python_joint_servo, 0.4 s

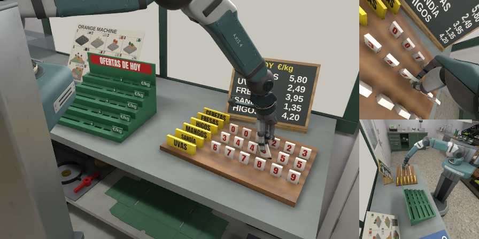R joints 68 76 64 18 -35, 298 -609 52, -37 1 -93, 74 -61 -30, 0, tips 16 36 124, 16 57 126, 6 43 70. Torso joints 844. Base. Camera -441 -326 567, 87 -1 -49, 0 -100 2
arm.servo_j([1.187, 1.318, 1.112, 0.318, -0.607])
arm.gripper.move(0.000)
arm.move_thumb(0.016, 0.036, 0.124)
arm.move_index(0.016, 0.057, 0.126)
arm.move_middle(0.006, 0.043, 0.070)
torso.move(0.844)
base.move(0.000, 0.000, 0.000)

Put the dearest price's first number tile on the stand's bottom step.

arm.servo_j([1.172, 1.235, 1.206, 0.307, -0.601])
arm.move_thumb(0.015, 0.042, 0.123)
arm.move_index(0.017, 0.051, 0.124)
arm.move_middle(0.006, 0.043, 0.067)
